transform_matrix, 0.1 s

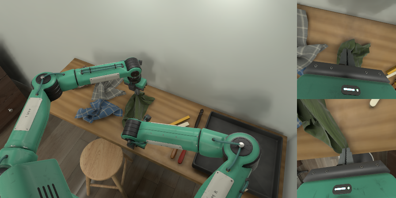R 469 37 38, 18 8 -98, 2 -100 -8, 2. L 729 171 53, 11 -1 -99, 0 -100 1, 2. Base. Camera 133 -191 927, 53 26 -80, 44 -90 0
right matrix: 0.984 0.017 0.176 0.469 0.002 -0.996 0.084 0.037 0.177 -0.083 -0.981 0.038; gripper: 0.002
left matrix: 0.994 0.003 0.109 0.729 0.004 -1.000 -0.008 0.171 0.109 0.009 -0.994 0.053; gripper: 0.002
base: 0.000 0.000 0.000

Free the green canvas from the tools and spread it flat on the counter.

right matrix: 0.984 0.017 0.175 0.465 0.002 -0.996 0.084 0.035 0.175 -0.082 -0.981 0.037; gripper: 0.000
left matrix: 0.994 0.003 0.110 0.731 0.004 -1.000 -0.008 0.172 0.110 0.009 -0.994 0.053; gripper: 0.000
